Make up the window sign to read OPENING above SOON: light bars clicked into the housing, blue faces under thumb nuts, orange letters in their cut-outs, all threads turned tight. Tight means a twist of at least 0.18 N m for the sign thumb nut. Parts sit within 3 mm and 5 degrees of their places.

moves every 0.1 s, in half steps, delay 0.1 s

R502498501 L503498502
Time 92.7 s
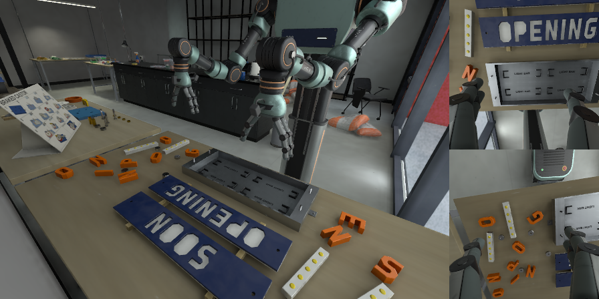C527 R459561472500600500574500433126t500425646i512574647m488574647e511530526 L532561379500600500426500568126t500575645i512426647m488426647e591518431

B503499499
B510497496
R503498499 B521493492
B531489488
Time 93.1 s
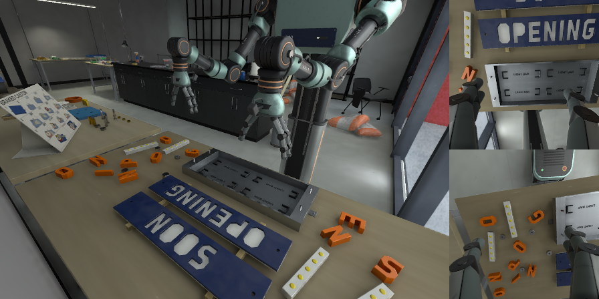C527 R456560472500600500573500432126t500425646i512574647m488574647e508529525 L528560378500600500427500568126t500575645i512426647m488426647e586518429

B540486484
L491502496 B546484482
B552482480
B553481479
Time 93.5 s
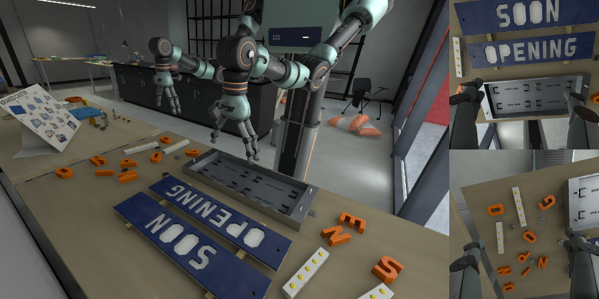C527 R438561470501600500570500429126t500425646i512574647m488574647e496529522 L505561373500600500430500572126t500575645i512426647m488426647e570517422

B554481478
B553481479
B550483480
B545485482
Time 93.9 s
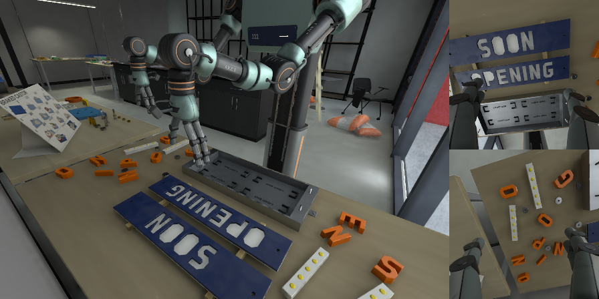C527 R414561470501600500565500424126t500425646i512574647m488574647e475530518 L474561369500600500435500576126t500575645i512426647m488426647e543518414

B537487485
B529490488
B519494492
B508497497
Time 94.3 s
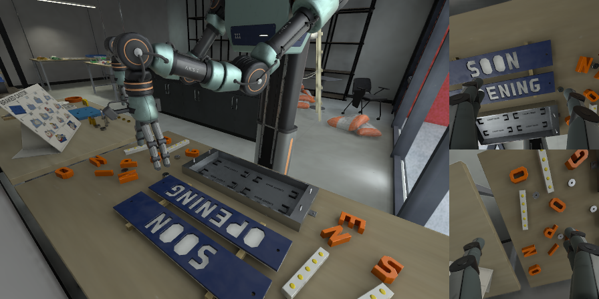C527 R397562471501600500562499421126t500425646i512574647m488574647e458530516 L452561367501600500438500579126t500575645i512426647m488426647e520518409

hold
hold
hold
R497500498
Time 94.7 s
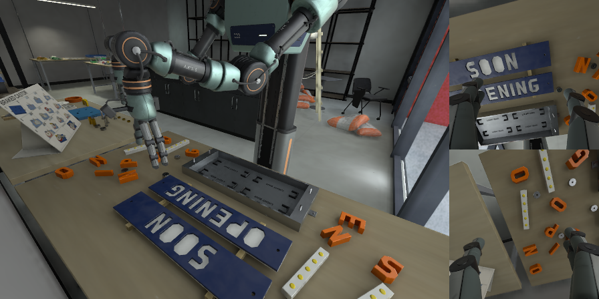C527 R398561472500600500562500421126t500425646i512574647m488574647e458530516 L454561368500600500438500579126t500575645i512426647m488426647e520518409

hold
hold
hold
hold
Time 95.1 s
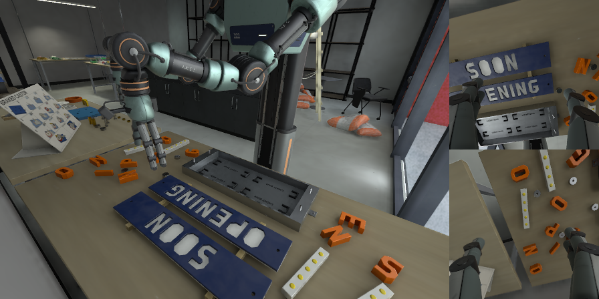C527 R396562471501600500562500421126t500425646i512574647m488574647e457529516 L453561367500600500438500579126t500575645i512426647m488426647e520517408

hold
hold
R501506498e499506494 L503506499e498504496
R501520498e499518494 L501520498e498516496
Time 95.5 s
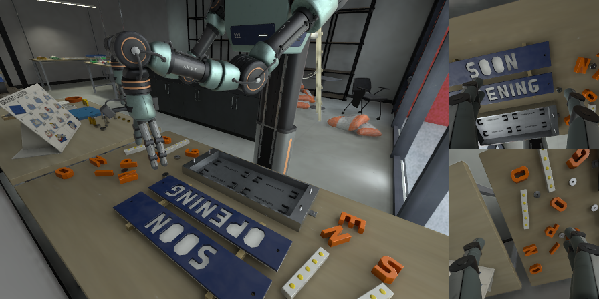C527 R397561471500600500562500421126t500425646i512574647m488574647e457530516 L453561368500600500438500579126t500575645i512426647m488426647e520518409

R503528499e498530496 L501530498e498528496
R502526501e498528496 L503526499e498526496
R502512501e498516496 L503512502e498514496
L503500502
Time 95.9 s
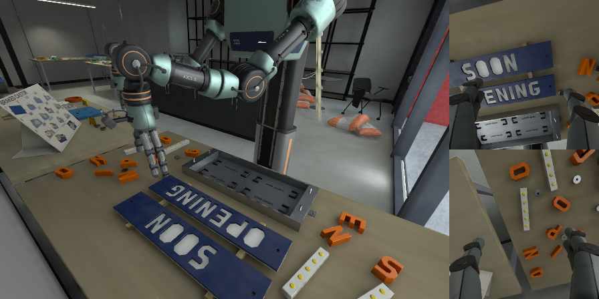C527 R397567471501600500562500421126t500425646i512574647m488574647e457535516 L453567367500600500438500579126t500575645i512426647m488426647e520523408

hold
R504498501
hold
L504500498t500497500i500503500m500503500
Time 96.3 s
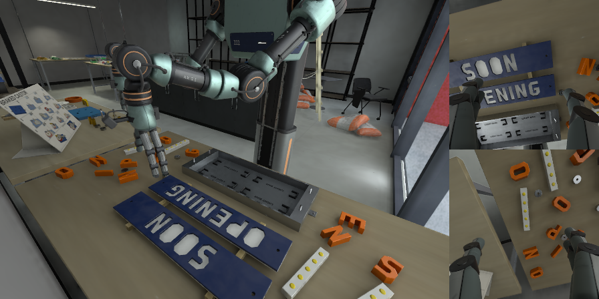C527 R397567471501600500562500421126t500425646i512574647m488574647e457535516 L453567367500600500438500579126t500575645i512426647m488426647e520524409

L519502493t500489500i500511500m500511500
L539506485t500488500i500512500m500512500
L560512475t500490500i500511500m500511500
L577516465t500492500i500511500m500511500
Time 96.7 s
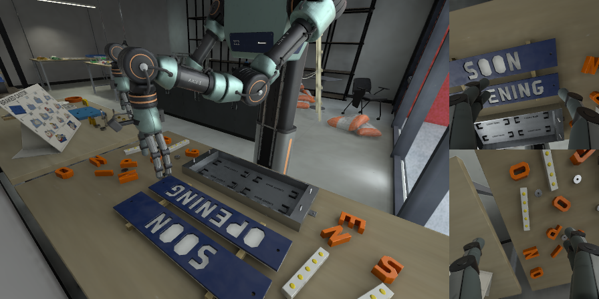C527 R397567471501600500562500421126t500425646i512574647m488574647e457535516 L458568365500600500438500579110t500564646i512437647m488437647e522526408

L589522461498500499500t500494500i500511500m500511500
L593522459t500494500i500511500m500511500
L593522459t500494500i500511500m500511500
L593522459t500493500i500511500m500511500
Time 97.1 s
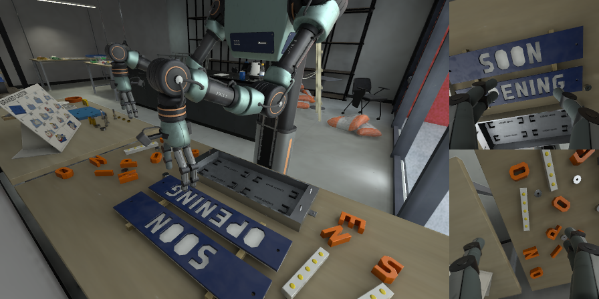C527 R397567471501600500562500421126t500425646i512574647m488574647e457535516 L477573356500600499438501579089t500556646i512450647m488450647e536534405

L592522460t500492500i500511500m500511500
L592520460t500492500i500512500m500512500
L593522459498500499500t500491500i500512500m500512500
L593522459t500491500i500511500m500511500
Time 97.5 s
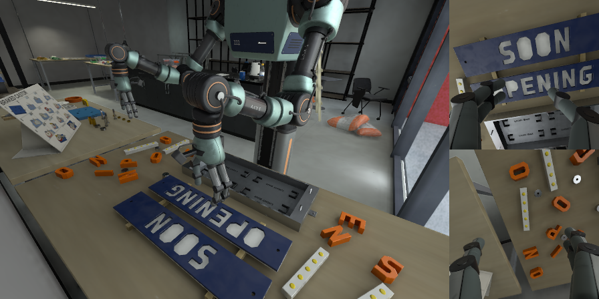C527 R397567471501600500562500421126t500425646i512574647m488574647e457535516 L496578347501600499438501579067t500547646i512464647m488464647e553540397

L593522459t500491500i500505500m500505500
L593520459t500489500i500504500m500504500
L592522460i500501500m500501500
L593522459498500499500t500494498i500507498m500507498
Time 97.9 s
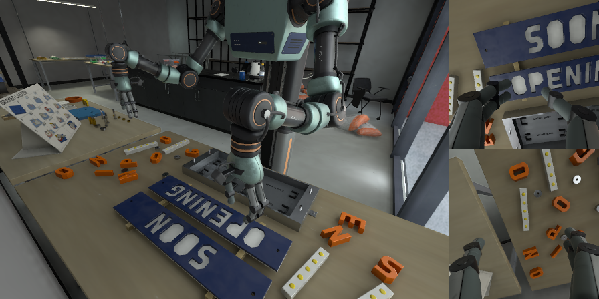C527 R397567471501600500562500421126t500425646i512574647m488574647e457535516 L516583338501600498438502579047t500535646i512471647m488471647e574539390

L590522459t500497500i500501500m500501500
L593524459t500494499i500503499m500503499
L588528462t500498500i500498500m500498500
L584534465t500499500i500498500m500498500
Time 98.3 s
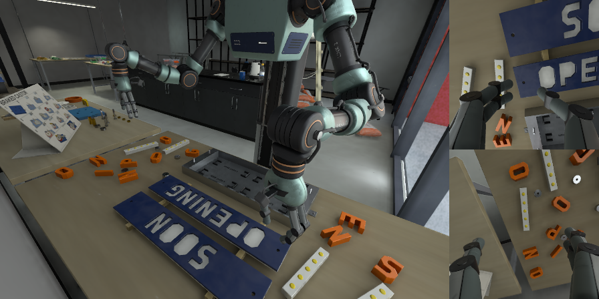C527 R397567471501600500562500421126t500425646i512574647m488574647e457535516 L536589328502600498439503579038t500529645i512474646m488474646e593532383

L573542470498500499500
L561546473
L543544483
L524534492
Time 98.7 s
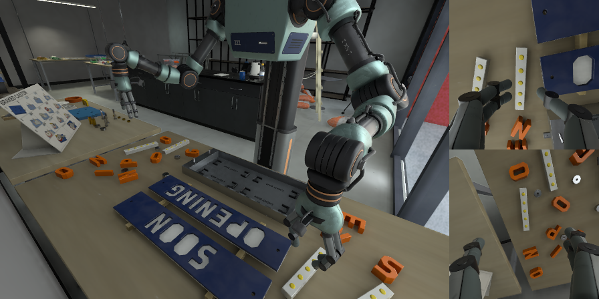C527 R397567471500600500562500421126t500425646i512574647m488574647e457535516 L550598321502600498438503579040t500529645i512472646m488472646e602527381

L510518499
hold
L501498503
hold
hold
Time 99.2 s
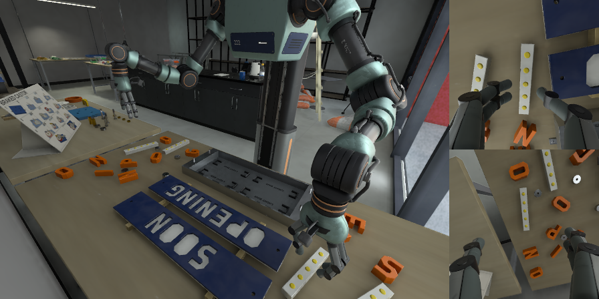C527 R397567471500600500562500421126t500425646i512574647m488574647e457535516 L552602321502600497439503579040t500529645i512472646m488472646e602528381

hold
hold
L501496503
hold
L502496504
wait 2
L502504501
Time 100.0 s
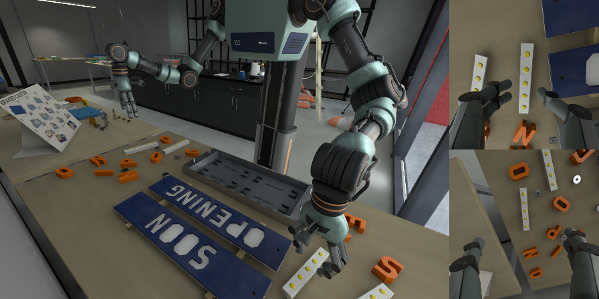C527 R397567471500600500562500421126t500425646i512574647m488574647e457535516 L552602321502600497439503579040t500529645i512472646m488472646e603528382

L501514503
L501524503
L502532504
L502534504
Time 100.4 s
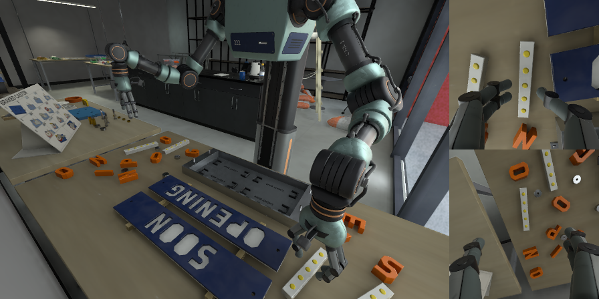C527 R397567471500600500562500421126t500425646i512574647m488574647e457535516 L553606321502600497439503579040t500529645i512472646m488472646e601529382

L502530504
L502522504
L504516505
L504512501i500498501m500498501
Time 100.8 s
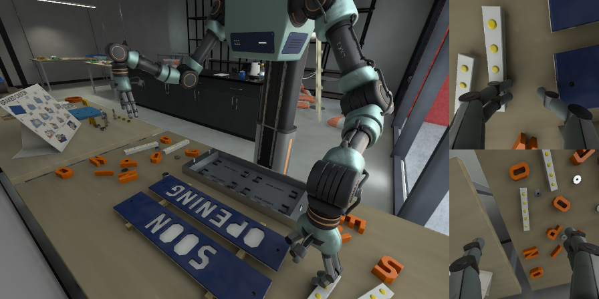C527 R397567471500600500562500421126t500425646i512574647m488574647e457535516 L553612322502600497439504579039t500529645i512474646m488474646e598531384

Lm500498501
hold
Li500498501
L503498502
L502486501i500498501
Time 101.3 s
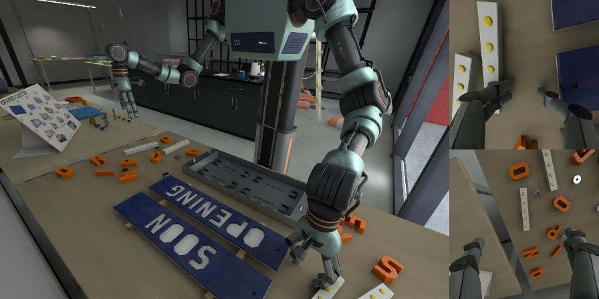C527 R397567471501600500562500421126t500425646i512574647m488574647e457535516 L553613322502600497439504579040t500529645i512473646m488473647e598532384

L500472500
L499458502
L502450504i500501499
L502460504
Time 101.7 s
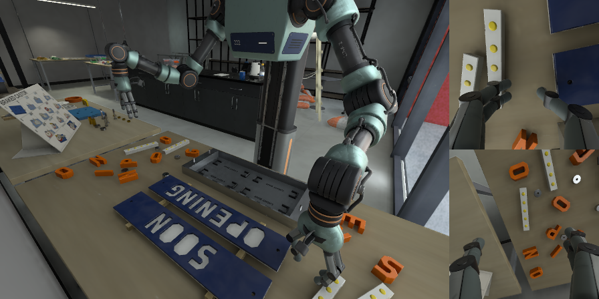C527 R397567471501600500562500421126t500425646i512574647m488574647e457535516 L552606321502600497439504579041t500529645i512471647m488472647e602529383

L501474503
L500486500
L500494500
hold
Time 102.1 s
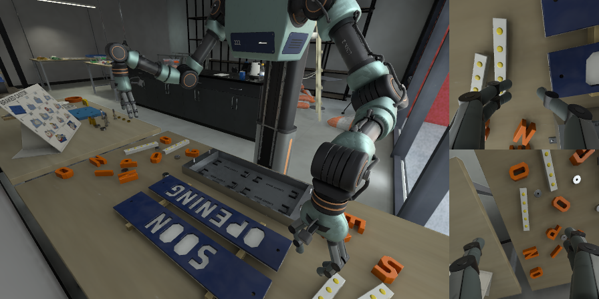C527 R397567471501600500562500421126t500425646i512574647m488574647e457535516 L553602321502600497439504579040t500529645i512473646m488472647e603527382

hold
L509494494500502500500t500497500i500503500m500503500
L518490481t500495499i500504499m500505499
L527494463500504500500t500497500i500502500m500503500
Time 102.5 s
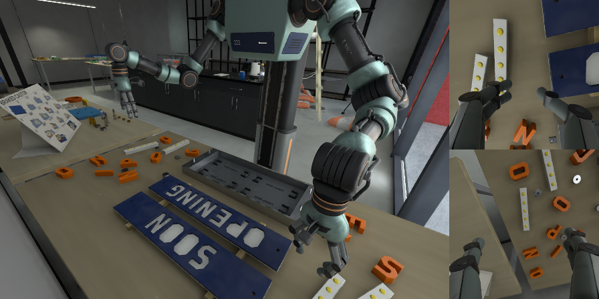C527 R397567471500600500562500421126t500425646i512574647m488574647e457535516 L553601321502600497439503579039t500529645i512473646m488472647e603527381

L536500454t500494498i500505499m500506498
L530502462500502500500t500501500i500499500m500501500
L520502477t500501501i500499501m500499501
L508498491m500498501
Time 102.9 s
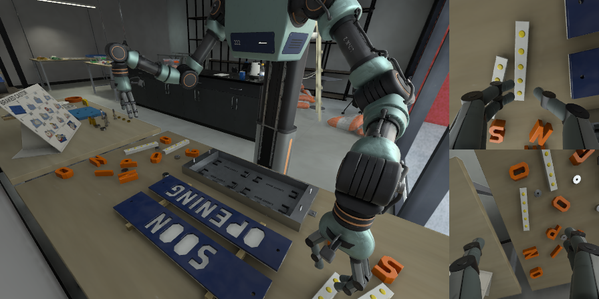C527 R397567471500600500562500421126t500425646i512574647m488574647e457535516 L560602311502600498441503580031t500524644i512476646m488477646e602524377

hold
hold
hold
L485496490t500503500i500497500m500496500
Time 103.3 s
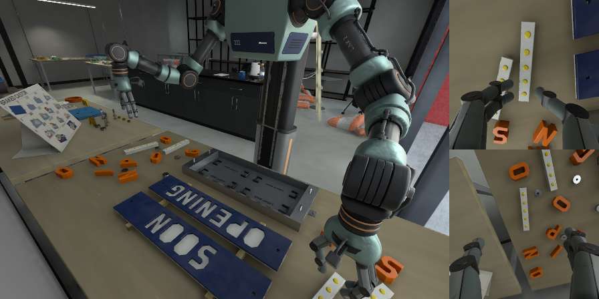C527 R397567471500600500562500421126t500425646i512574647m488574647e457535516 L560601311502600498441503580034t500526646i512475647m488476647e602524377

L468494476499502502500
L460498473i500498500m500497500
L467502478
L481500489
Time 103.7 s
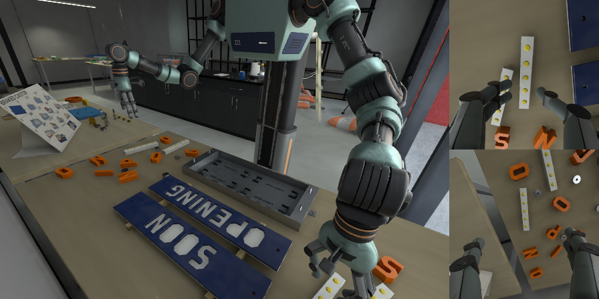C527 R397567471500600500562500421126t500425646i512574647m488574647e457535516 L555601306501600497441503581039t500528646i512472647m488472647e594525375

hold
hold
L503498502
hold
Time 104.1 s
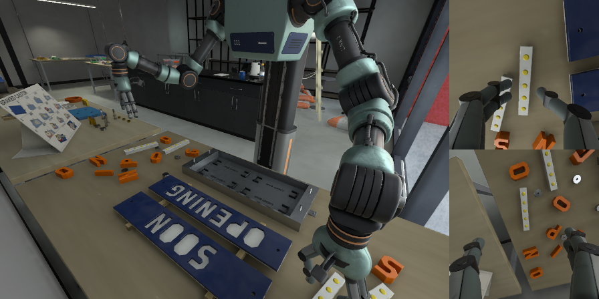C527 R397567471500600500562500421126t500425646i512574647m488574647e457535516 L552602305502600497441503581040t500529646i512472647m488472647e590526374

hold
L501496503500520500500
L502494504500544500500
L503492502500568500500
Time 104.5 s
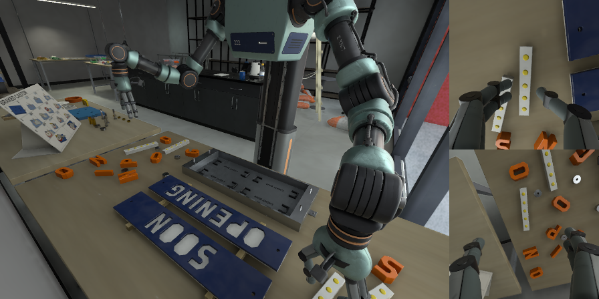C527 R397567471501600500562500421126t500425646i512574647m488574647e457535516 L552602305501600497446503584040t500529646i512472647m488472647e590526374

L502492501498586499500
L499494502498594499500
L497496501500594500500
L497498501500596500500
